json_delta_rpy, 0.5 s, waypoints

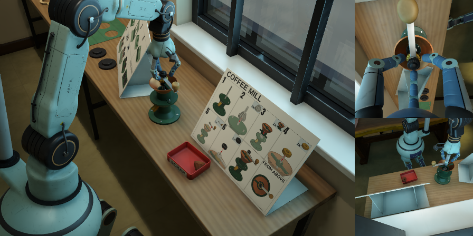R 462 40 207, 1 0 -100, -63 77 0, 42, tips 0 -29 147, 25 14 146, -25 15 146. Camera -315 -752 988, 54 50 -67, 68 -74 -1

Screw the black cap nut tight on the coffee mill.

{"arm": {"position": {"x": 0.0, "y": 0.1, "z": 0.0}, "rotation": {"roll": -0.1, "pitch": 0.0, "yaw": 40.9}, "grip": 0.23, "thumb": {"thumb_x": 0.0, "thumb_y": 5.0, "thumb_z": 0.0}, "index": {"index_x": -4.0, "index_y": -2.0, "index_z": 0.0}, "middle": {"middle_x": 4.0, "middle_y": -2.0, "middle_z": 0.0}}}
